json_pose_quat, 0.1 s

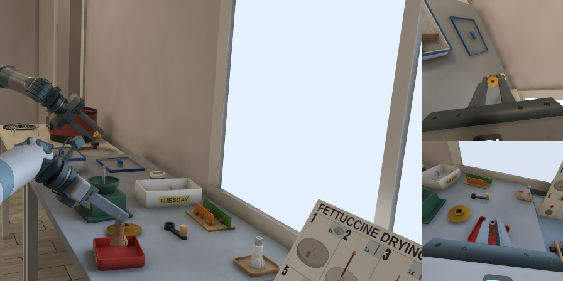R 620 -263 111, 77 20 -60, 25 -97 0, 15. L 632 396 186, 75 21 -62, 66 -19 73, 29. Base. Camera 437 -1352 514, 34 92 -18, 94 -33 7
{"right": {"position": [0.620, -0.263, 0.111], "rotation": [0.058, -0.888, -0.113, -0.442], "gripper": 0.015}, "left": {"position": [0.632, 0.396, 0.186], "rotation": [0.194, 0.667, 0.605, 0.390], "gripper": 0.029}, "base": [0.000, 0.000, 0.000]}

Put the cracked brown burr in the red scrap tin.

{"right": {"position": [0.619, -0.264, 0.089], "rotation": [0.057, -0.888, -0.113, -0.442], "gripper": 0.000}, "left": {"position": [0.632, 0.396, 0.187], "gripper": 0.000}}
